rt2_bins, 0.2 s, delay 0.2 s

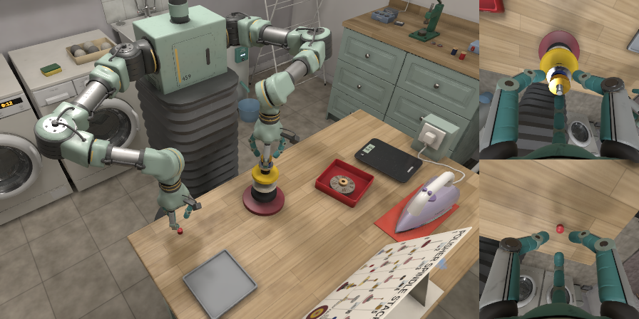R 435 -302 74, 0 0 -100, -16 -99 0, 37, tips 0 -27 147, 23 13 147, -23 13 147. L 493 5 208, 0 0 -100, 73 -69 0, 50, tips 0 33 147, 29 -17 147, -28 -16 146. Base. Camera 1085 -547 941, -59 44 -68, 60 80 0

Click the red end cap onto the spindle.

0 128 128 128 128 128 128 188 128 128 128 128 128 128 128 128 128 128 128 128 128 128 213 166 128 128 128 128 128 128 128 128 128 128 128 128
